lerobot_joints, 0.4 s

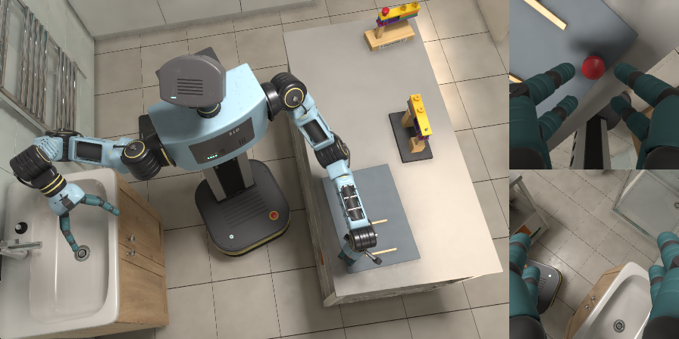R joints 106 134 -42 129 132 -98 78, 220 -408 1331, 66 16 -73, 34 -93 10, 112, tips 19 -66 131, 19 66 131, -19 66 131, -19 -66 131. L joints 32 19 -22 73 27 -98 127, 531 250 864, 0 0 -100, 39 -92 0, 34, tips 19 25 131, 19 -25 131, -19 -25 131, -19 25 131. Torso joints 785. Base. Camera 668 -76 2379, -35 10 -93, 44 90 -7
{"right_j1.pos": 105.8, "right_j2.pos": 134.0, "right_j3.pos": -41.9, "right_j4.pos": 129.0, "right_j5.pos": 131.5, "right_j6.pos": -98.2, "right_j7.pos": 78.1, "right_grip.pos": 100, "right_thumb_x.pos": 18.6, "right_thumb_y.pos": -65.8, "right_thumb_z.pos": 131.2, "right_index_x.pos": 18.6, "right_index_y.pos": 65.7, "right_index_z.pos": 131.2, "right_middle_x.pos": -18.6, "right_middle_y.pos": 65.7, "right_middle_z.pos": 131.2, "right_ring_x.pos": -18.6, "right_ring_y.pos": -65.7, "right_ring_z.pos": 131.2, "left_j1.pos": 32.2, "left_j2.pos": 18.7, "left_j3.pos": -21.8, "left_j4.pos": 73.4, "left_j5.pos": 27.0, "left_j6.pos": -98.5, "left_j7.pos": 127.1, "left_grip.pos": 31, "left_thumb_x.pos": 18.9, "left_thumb_y.pos": 25.5, "left_thumb_z.pos": 131.4, "left_index_x.pos": 18.6, "left_index_y.pos": -25.0, "left_index_z.pos": 131.0, "left_middle_x.pos": -18.6, "left_middle_y.pos": -24.7, "left_middle_z.pos": 131.2, "left_ring_x.pos": -18.6, "left_ring_y.pos": 25.0, "left_ring_z.pos": 131.0, "t1.pos": 785.1, "forward.pos": 0.0, "left.pos": 0.0, "turn_left.pos": 0.0}

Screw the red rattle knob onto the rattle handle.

{"right_j1.pos": 105.8, "right_j2.pos": 134.0, "right_j3.pos": -41.9, "right_j4.pos": 129.0, "right_j5.pos": 131.5, "right_j6.pos": -98.2, "right_j7.pos": 78.1, "right_grip.pos": 100, "right_thumb_x.pos": 18.6, "right_thumb_y.pos": -65.8, "right_thumb_z.pos": 131.2, "right_index_x.pos": 18.6, "right_index_y.pos": 65.7, "right_index_z.pos": 131.2, "right_middle_x.pos": -18.6, "right_middle_y.pos": 65.7, "right_middle_z.pos": 131.2, "right_ring_x.pos": -18.6, "right_ring_y.pos": -65.7, "right_ring_z.pos": 131.2, "left_j1.pos": 31.9, "left_j2.pos": 18.3, "left_j3.pos": -22.1, "left_j4.pos": 71.2, "left_j5.pos": 26.6, "left_j6.pos": -96.3, "left_j7.pos": 126.6, "left_grip.pos": 19, "left_thumb_x.pos": 18.9, "left_thumb_y.pos": 19.5, "left_thumb_z.pos": 129.4, "left_index_x.pos": 18.6, "left_index_y.pos": -16.0, "left_index_z.pos": 129.1, "left_middle_x.pos": -18.6, "left_middle_y.pos": -15.7, "left_middle_z.pos": 129.2, "left_ring_x.pos": -18.6, "left_ring_y.pos": 15.9, "left_ring_z.pos": 129.0, "t1.pos": 785.0, "forward.pos": 0.0, "left.pos": 0.0, "turn_left.pos": 0.0}
